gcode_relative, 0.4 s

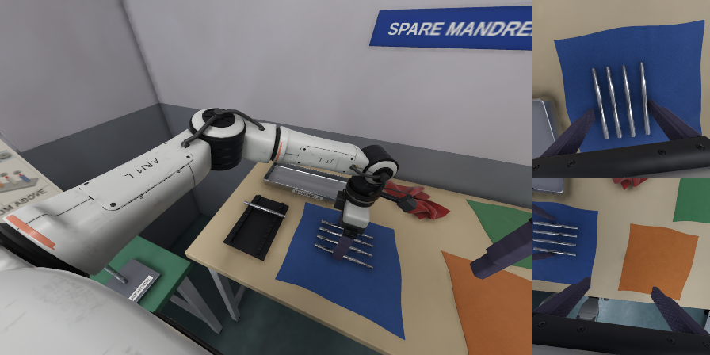R 411 -299 1030, 0 0 -100, 0 -100 0, 128. L 496 -38 867, 0 0 -100, -100 -2 0, 112. Base. Head 25 40. Camera 147 36 1330, 69 32 -64, 42 -91 0

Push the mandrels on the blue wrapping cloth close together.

T2 G91 G1 X5.3 Y0.6 Z0.1 A0.0 B0.0 C0.0 S107.8
